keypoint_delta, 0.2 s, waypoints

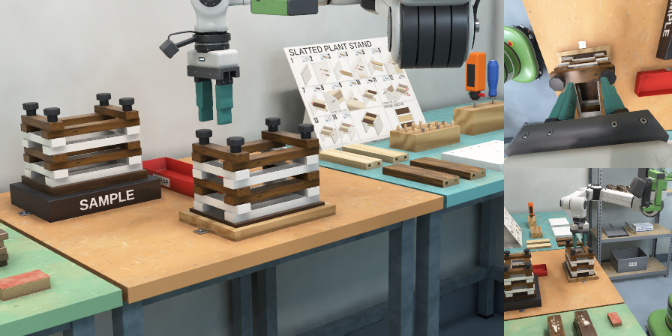R -76 268 1537, 0 100 0, -66 0 75, 44. Base. Camera 1280, -1 23 97, 100 3 0

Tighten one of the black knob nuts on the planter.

R493502509517501526481501474 B500500500
